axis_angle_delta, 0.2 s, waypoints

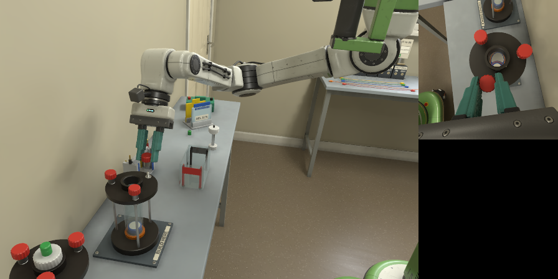R 836 333 226, -4 50 -87, 100 10 1, 24. Base. Camera 546 929 619, 20 -86 -46, -97 -25 5

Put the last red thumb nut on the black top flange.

position: 0.0 0.1 -0.4; rotation: 0.84 -0.12 0.53 0.1; gripper: 1.9
